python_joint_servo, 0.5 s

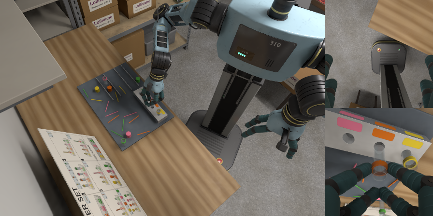R joints -39 49 18 142 -142 81 124, 336 -330 97, 34 -3 -94, 10 99 1, 16, tips 19 -15 131, 19 17 131, -19 6 130, -19 -6 130. L joints 102 37 -76 101 -76 109 -22, 434 126 370, 0 0 -100, 0 -100 0, 112, tips 19 66 131, 19 -66 131, -19 -66 131, -19 66 131. Torso joints 783. Base. Camera 830 -38 965, -48 -22 -85, -48 88 4
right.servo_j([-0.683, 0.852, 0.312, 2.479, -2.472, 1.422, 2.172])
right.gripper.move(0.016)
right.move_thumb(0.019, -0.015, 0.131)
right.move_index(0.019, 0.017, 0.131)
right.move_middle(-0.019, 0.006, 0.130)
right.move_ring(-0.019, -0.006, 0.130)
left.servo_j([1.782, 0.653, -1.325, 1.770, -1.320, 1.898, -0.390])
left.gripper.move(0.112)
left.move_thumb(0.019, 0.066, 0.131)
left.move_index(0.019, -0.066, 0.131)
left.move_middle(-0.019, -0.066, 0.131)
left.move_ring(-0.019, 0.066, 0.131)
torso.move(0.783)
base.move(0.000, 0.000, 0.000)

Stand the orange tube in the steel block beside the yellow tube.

right.servo_j([-0.691, 0.836, 0.289, 2.446, -2.489, 1.374, 2.154])
right.gripper.move(0.001)
right.move_thumb(0.019, -0.006, 0.128)
right.move_index(0.019, 0.003, 0.126)
right.move_middle(-0.019, -0.006, 0.125)
right.move_ring(-0.019, 0.006, 0.125)
